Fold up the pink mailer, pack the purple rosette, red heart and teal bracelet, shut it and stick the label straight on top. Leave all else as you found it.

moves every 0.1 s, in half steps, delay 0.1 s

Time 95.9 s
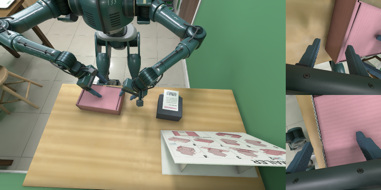C561 R449650343549586491486498401087e353591374 L479651332450587507414450511050e560600381

R498440488514524500460 L558432511508474513500
R491448481521546503460e506460501 L592460518515458522500
R488458474527566506460e518454497 L612478521520450527500
R483464468533580507460e522456497 L618482521521446529500
R481470468535584507460e524460496 L620482520519446530500
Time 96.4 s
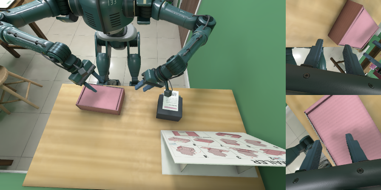C561 R447637338543590489448515416044e354582374 L501637336435576497426436477041e574597398

R483472470533582507461e524464496 L620482520518446528500
R484474472533580507500e529468494 L622482520520446527500
R484474472533580507500e530470496 L622482520521446529500
R484474472533580507500e532472495 L624484518521446529500
R484476476529574506500 L616486517518452526500
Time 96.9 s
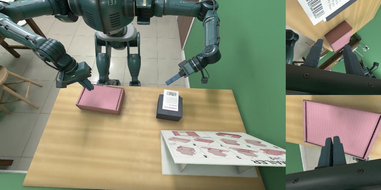C561 R443630330528596493405527484000e362572373 L534632341424559472469430435041e584595429

R490484485517546504500 L571492512510470515500
R497496494506516501500 L523498503
hold
R500502500
L498500500500500500500
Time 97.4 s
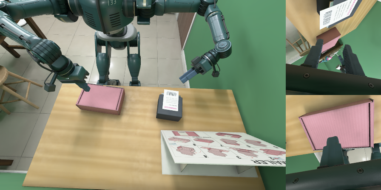C561 R441627328524597497404525514000e366570372 L547630342425554462489433427041e584593438

hold
L498516500498500500500
L496542501494500501500
L493558497490500501500
L491556491490500501500
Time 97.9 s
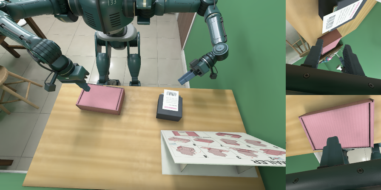C561 R441627328524597496404525514000e366570372 L546636343425553460489431429041e584593439

L488548486492500501500
L485540480492500501500
L485532480
L483522480498500500500
L485512484
